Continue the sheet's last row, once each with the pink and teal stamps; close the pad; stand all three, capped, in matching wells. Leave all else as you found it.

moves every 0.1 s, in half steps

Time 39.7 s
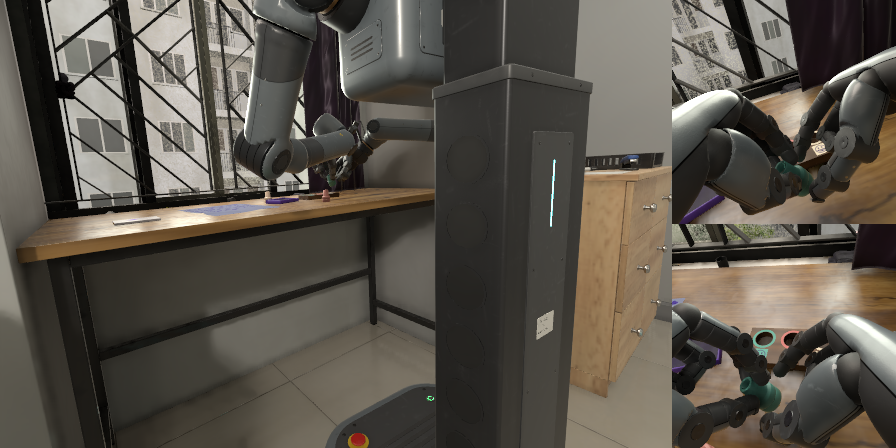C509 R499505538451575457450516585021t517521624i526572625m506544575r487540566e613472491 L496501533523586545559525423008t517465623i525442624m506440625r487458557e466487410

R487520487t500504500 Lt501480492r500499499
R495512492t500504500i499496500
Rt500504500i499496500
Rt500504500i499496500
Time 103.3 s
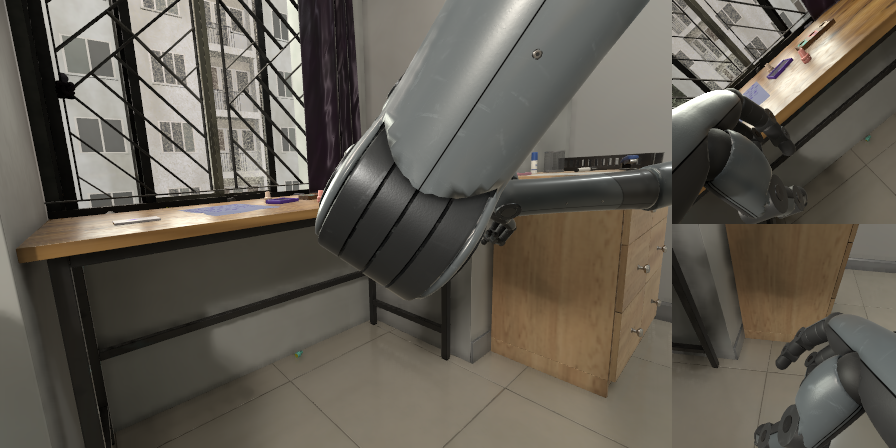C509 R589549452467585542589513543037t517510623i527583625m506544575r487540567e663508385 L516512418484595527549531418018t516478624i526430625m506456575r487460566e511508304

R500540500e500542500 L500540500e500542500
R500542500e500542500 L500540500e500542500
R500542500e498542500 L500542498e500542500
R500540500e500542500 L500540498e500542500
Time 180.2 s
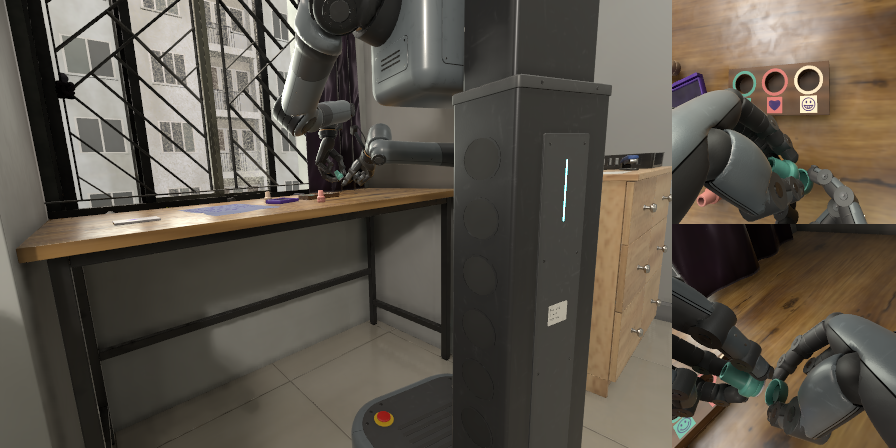C509 R509507541428566521541516590007t514531623i525565624m506545563r486542556e618488483 L505502544556581483578441477016t517471623i525440625m506437624r486457557e478462458

hold
Rt509527490i498474489 L500498500t505465484i498521491m500519491
Rt507523492i498477491 L494492502t504471488i499517493m500516492
Rt506521493i498479492 L488484503t504474491i499515494m500514494
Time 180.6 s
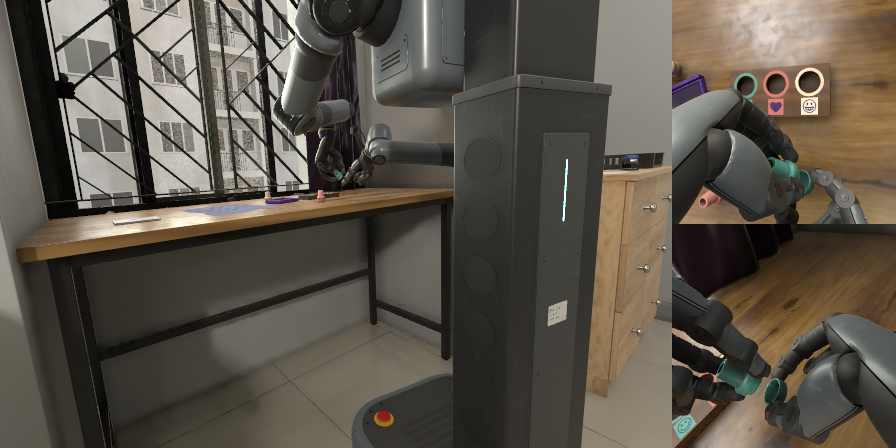C509 R509507541428566521541516590008t516530623i525565624m506545563r486542556e618488483 L504501545556581483578441477016t517471623i525440625m506437624r486457557e478461458

Rt505519494i498480493 L482478505t503477493i499514495m500513495
Rt505518494i498482494 L480476505t503479493i499513495m500512495
L488484503t503480494i499512496m500511496
Rt505517495i498483494 Lt503481494i499511496m500510496
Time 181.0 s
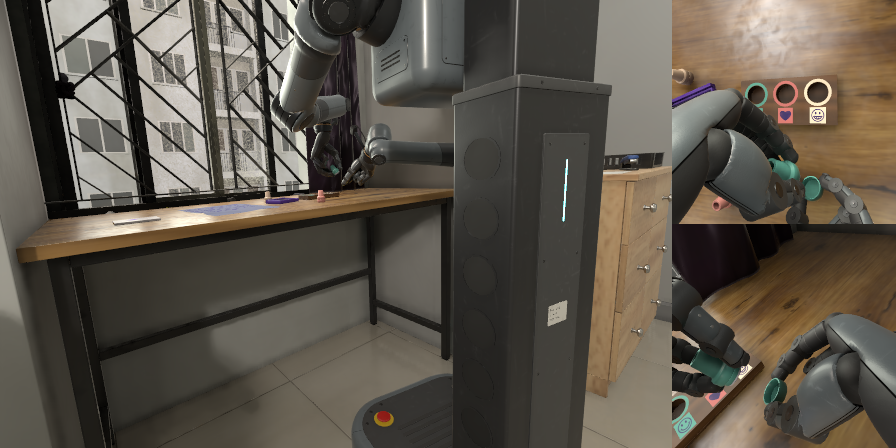C509 R509507541428566521541516590008t517530623i525566625m506545563r486542556e618488483 L501497545556581483578441477017t517472624i525440625m506437624r486457557e477459459

Rt504516495 Li499510497m500509496
Ri498483494 Lt502482495
Rt504516495 L498500500502502500500
R498506500500496498500i499484494 L486500497506514502500t501483495
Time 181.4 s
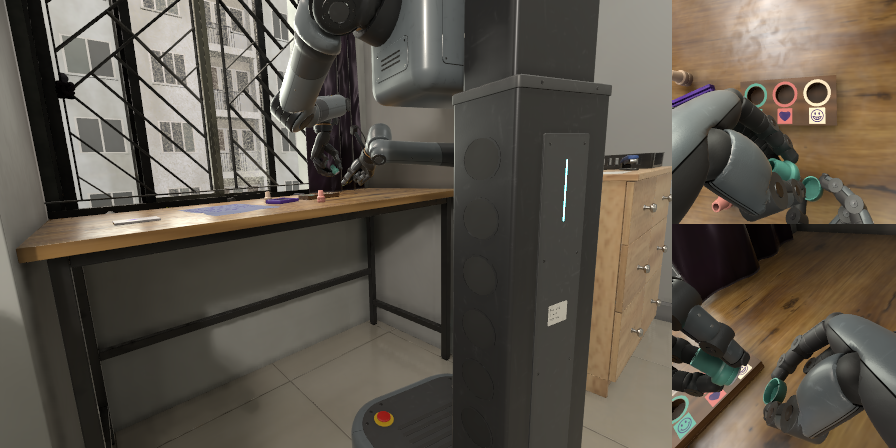C509 R509507541428566521541516590009t518530623i525566624m506545563r486542556e618488483 L500497546556581483577442475017t517473624i525440625m506437624r486457557e476459458

R496512500500494496500t504515496 L472502494510526505500
R494516498500492496500 L466504494515530507500i499509496
R492518499498490496500 L466504494515532507500
R492518499498490496500 L468502494513532507500i499509497m500508497
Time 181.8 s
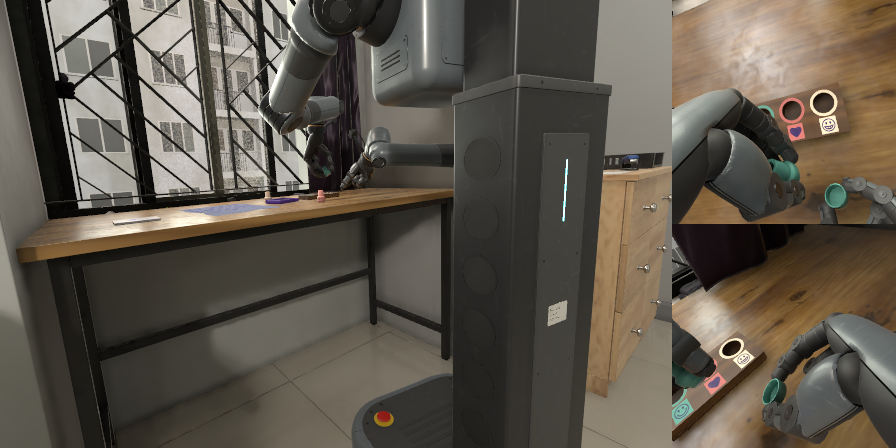C509 R508511541429568516536516592009t518529624i525565624m506545563r486542556e618487484 L493498544549585480572448455017t517473624i525440624m506437624r486457557e470461454

R494516498500492496500 L468502494513532507500
R496516498500492496500 L467504492514532505500
R496514500500492496500t502517495i498486496 L465502492514532505500
R494510500500494496500 L465502492515532507500
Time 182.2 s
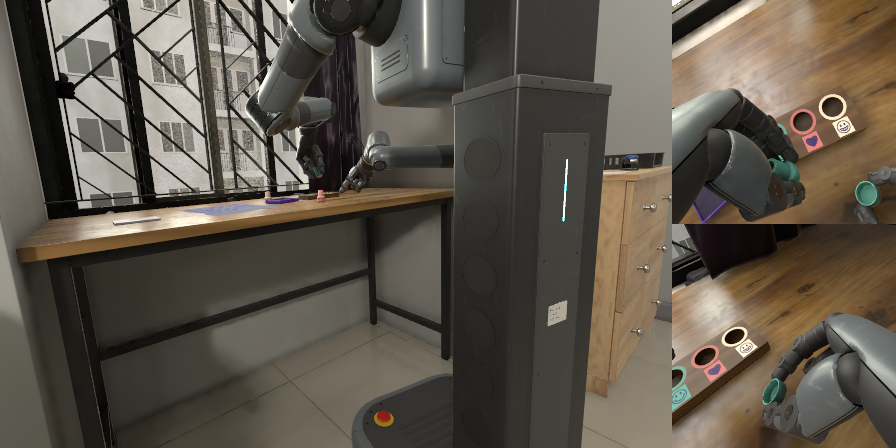C509 R507515541430571511531515594009t518529623i525565624m506545563r486542556e618487485 L485499543538590479559459431017t517472623i525440625m506437624r486457557e464462448

R496510500500496496500 L468504494515532507500e468498472
R496508498498496498500 L467504492513532507500
R498506500e503494508 L467502492512532505500
R500502500500498500500 L467504492514532505500
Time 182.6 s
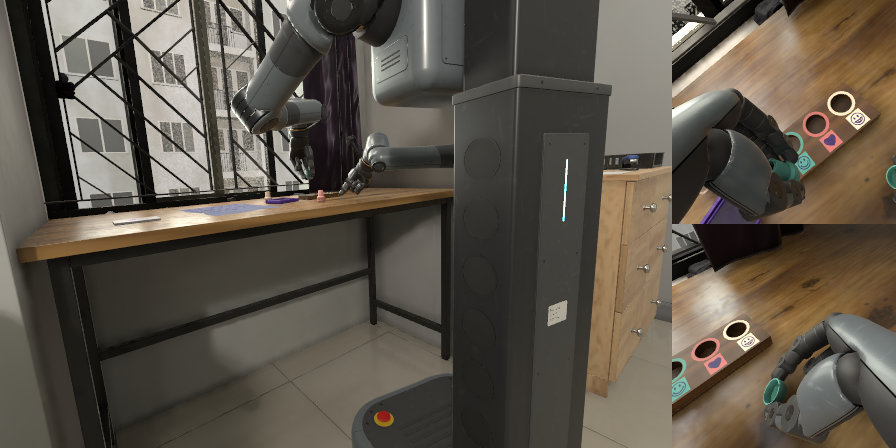C509 R506516541431572509529515595009t517530623i525566625m506545563r486542556e618486486 L477500541528594480542469414017t517472623i525440625m506437624r486457557e458461442

L469506490515530507500
L469508488513530507500
L471508486512532505500
L471510486514532505500
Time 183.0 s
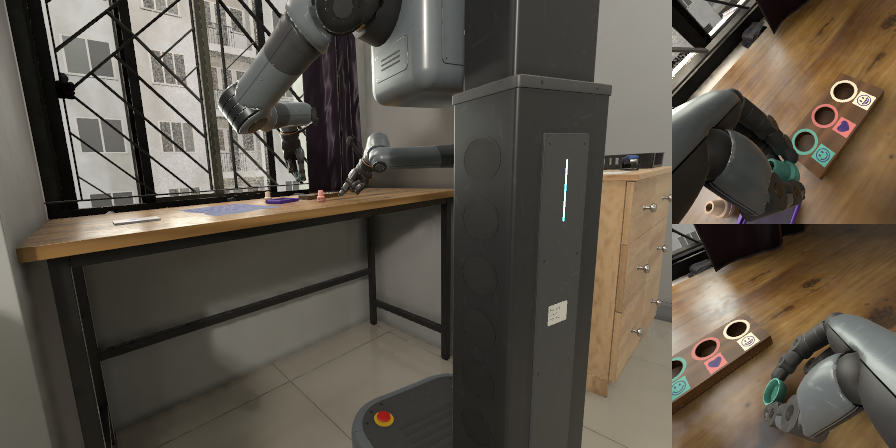C509 R506516541431572509528515595009t517530623i525566625m506545563r486542556e618486487 L470502539519597484521481404017t517472623i525440625m506437624r486457557e453462435

L473512484515532507500
L475512482513532507500
L477514482512532505500
L475516480514532505500
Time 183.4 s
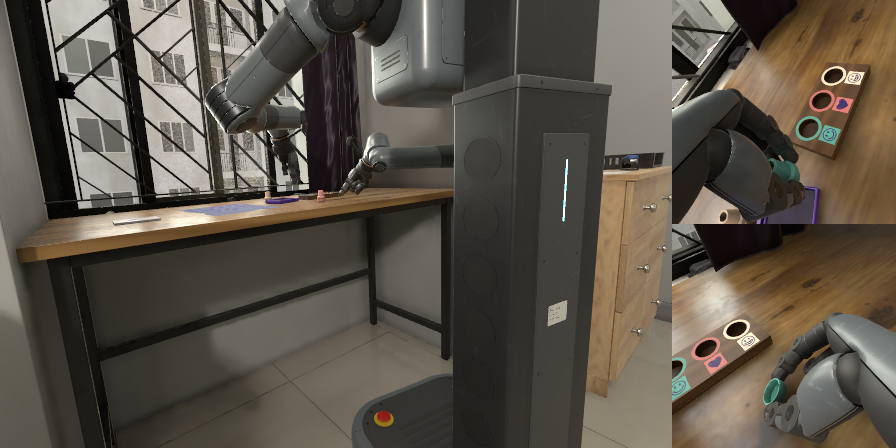C509 R506516541431572509528515595009t517530623i525566625m506545563r486542556e618486487 L465505535511599491497491400017t517472623i525440625m506437624r486457557e449463427

L474516478515532507500
L476516478513532507500
L477518480513532507500
L477518480512530505500
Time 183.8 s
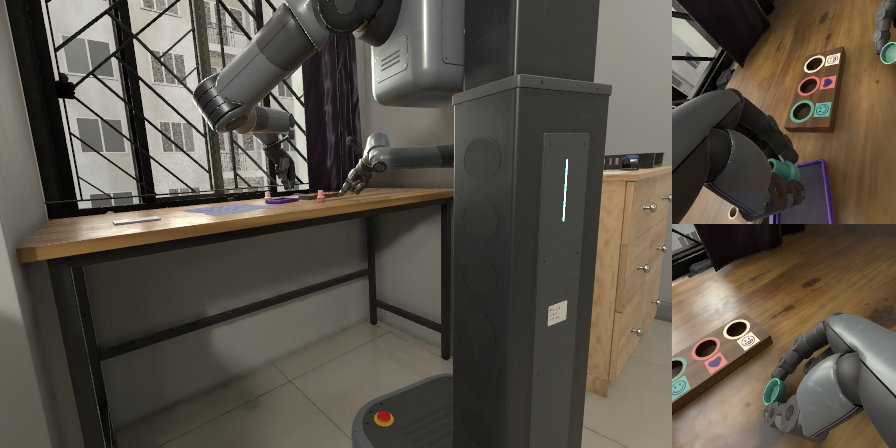C509 R506516541431572509528515595009t517530623i525566625m506545563r486542556e618486487 L459509531505600500473501404017t517472623i525440625m506437624r486457557e446462419

L479514481512528505500
L487508489508516503500
L496504496502506502500
L500500500
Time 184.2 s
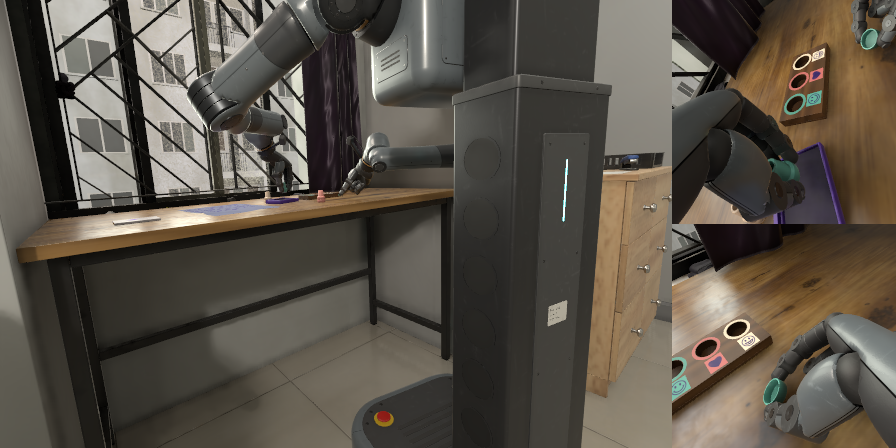C509 R506516541431572509528515595009t517530623i525566625m506545563r486542556e618486487 L457510529503600504463505407017t517472623i525440625m506437624r486457557e445462416

hold
L502502498
R500504500 L504510496498500500500
R500508500 L506518494494500502500
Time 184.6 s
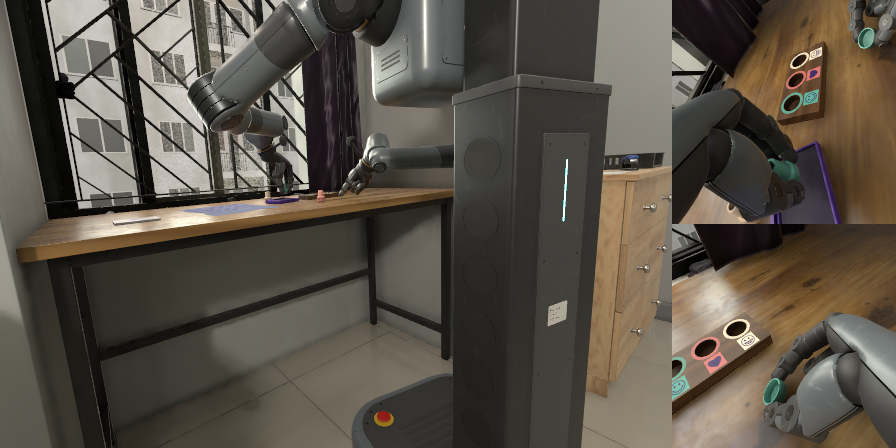C509 R506517541431572509528515595009t517530623i525566625m506545563r486542556e618486487 L457512528503600503463504407017t517472623i525440625m506437624r486457557e445462416

R500510500t504515496i499484495 L506520496
R500508500 L502516500
R500506500 L500512500
R500506500 L500510500
